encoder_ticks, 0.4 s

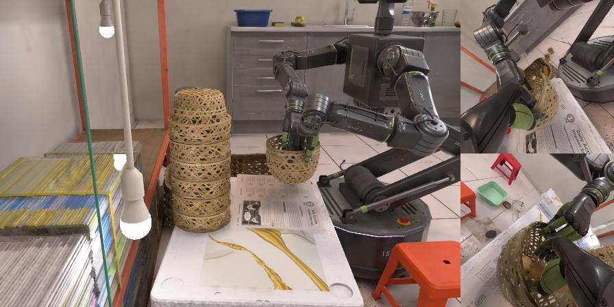R joints 82 -7 -101 83 -112 41 -172, 383 240 553, 18 3 -98, 3 100 3, 53, tips 15 12 125, 21 81 125, 4 81 125, -12 82 122, -27 83 109. L joints 13 60 -4 101 105 -94 -73, 361 329 576, 0 -11 -99, 3 99 -11, 0, tips 15 -39 125, 21 -54 126, 4 -51 123, -13 -47 121, -27 -52 109. Torso joints 91. Camera 670 1418 987, -6 -94 -34, -100 6 0
2984,1966,897,2994,774,2514,92,53,15,12,125,21,81,125,4,81,125,-12,82,122,-27,83,109,2196,2728,1999,3193,3239,981,1214,0,15,-39,125,21,-54,126,4,-51,123,-13,-47,121,-27,-52,109,91

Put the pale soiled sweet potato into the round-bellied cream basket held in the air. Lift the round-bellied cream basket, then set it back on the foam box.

3055,2001,994,3076,797,2633,151,54,15,12,125,21,80,125,4,80,125,-12,82,122,-27,84,109,2195,2736,2009,3153,3247,972,1193,0,12,-76,105,19,-28,114,4,-45,120,-12,-43,119,-27,-50,108,91
